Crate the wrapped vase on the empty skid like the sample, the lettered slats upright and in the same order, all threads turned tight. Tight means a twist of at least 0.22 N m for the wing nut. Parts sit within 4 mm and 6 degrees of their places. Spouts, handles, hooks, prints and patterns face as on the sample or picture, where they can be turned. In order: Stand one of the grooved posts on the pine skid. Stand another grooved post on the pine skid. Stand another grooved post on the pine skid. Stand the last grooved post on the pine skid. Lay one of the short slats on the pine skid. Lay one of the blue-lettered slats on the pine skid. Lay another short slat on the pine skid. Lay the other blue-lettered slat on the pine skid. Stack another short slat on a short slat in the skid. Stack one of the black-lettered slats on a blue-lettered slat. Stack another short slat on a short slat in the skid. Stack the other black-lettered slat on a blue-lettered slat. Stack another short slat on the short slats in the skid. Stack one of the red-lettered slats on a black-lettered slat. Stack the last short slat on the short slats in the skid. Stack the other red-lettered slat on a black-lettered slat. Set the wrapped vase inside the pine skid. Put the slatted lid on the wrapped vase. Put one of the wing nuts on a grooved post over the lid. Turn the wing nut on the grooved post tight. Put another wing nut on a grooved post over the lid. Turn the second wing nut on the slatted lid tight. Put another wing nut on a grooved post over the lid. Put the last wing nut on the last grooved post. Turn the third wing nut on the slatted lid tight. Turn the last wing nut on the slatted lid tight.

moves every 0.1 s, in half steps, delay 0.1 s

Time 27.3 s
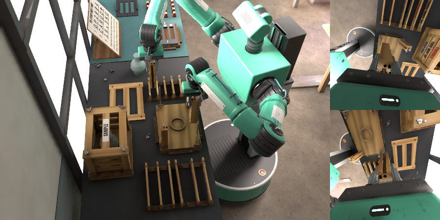C551 R482790542500600500401500489031e504729632 L528791486500600500401500489031e587752416

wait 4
R502498502
L502498502
hold
R502498502
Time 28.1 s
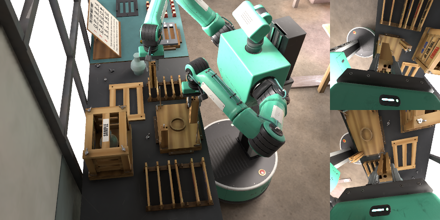C551 R482790542500600500401500489031e504729632 L528791486500600500401500489031e587752416

hold
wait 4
R518498504 L518500504
R533500507 L531500506
R539506508 L533504507
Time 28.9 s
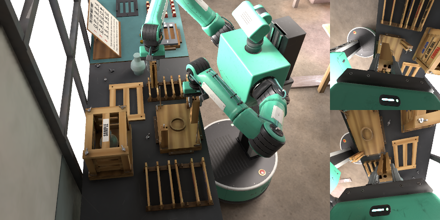C551 R485790543500600500401500489031e505728634 L531791487500600500401500489031e588752415

R536512505502500500500 L527510506500500498500
R520514504 L516514503
R506512501 L504512501
R500512502 L500510502
